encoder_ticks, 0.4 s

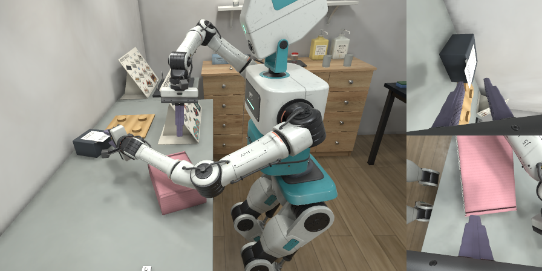R joints 131 17 -111 100 -54 69 -19, 414 -2 160, 9 14 -99, 100 2 9, 0. L joints 68 13 -71 62 -77 18 59, 705 -112 108, 55 -81 -22, 24 -10 97, 40. Torso joints 287. Base. Camera 381 886 625, -5 -88 -48, -100 9 -4
3539,2239,781,3184,1431,2835,1828,0,2824,2197,1246,2749,1169,2255,2721,40,287,0,0,2048

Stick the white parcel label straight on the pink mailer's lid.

3539,2240,781,3184,1431,2835,1827,0,2808,2155,1276,2692,1190,2269,2657,40,287,0,0,2048
